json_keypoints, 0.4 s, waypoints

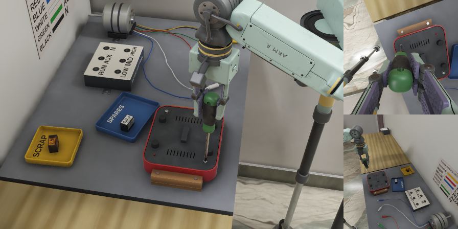R 517 161 222, 0 0 -100, 83 -55 0, 31. Base. Camera 659 885 886, -6 -73 -68, -100 8 0
{"arm": {"points": [517.0, 161.3, 342.4, 495.5, 175.0, 222.4, 538.1, 146.9, 222.4]}, "base": [0.0, 0.0, 0.000]}

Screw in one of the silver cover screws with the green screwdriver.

{"arm": {"points": [518.0, 163.6, 339.3, 517.0, 173.6, 219.3, 518.7, 153.0, 219.3]}, "base": [0.0, -0.1, 0.000]}
